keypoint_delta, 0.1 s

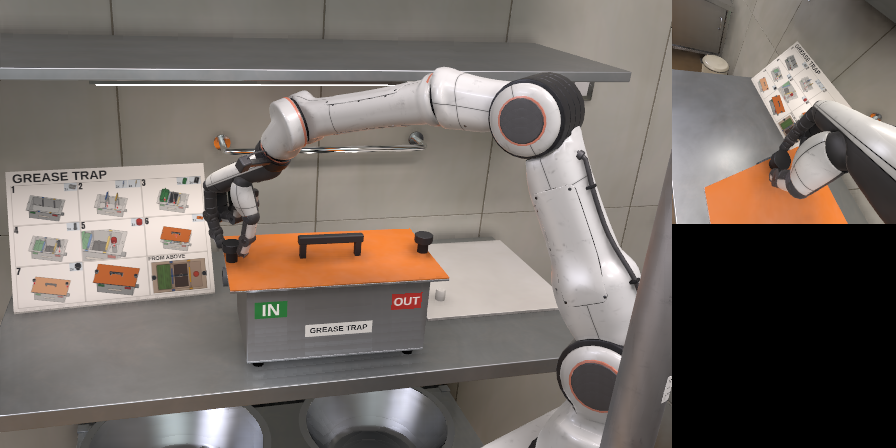R -171 540 1192, 0 100 0, -80 0 60, 19, tips 21 38 177, 22 94 178, 9 63 98, -14 59 88, -31 57 79. Base. Camera 761, 2 38 92, 100 -5 0

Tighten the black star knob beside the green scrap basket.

R500500500504500497496500503t496497500i504503500m500500499r500500499l500500500 B500500500
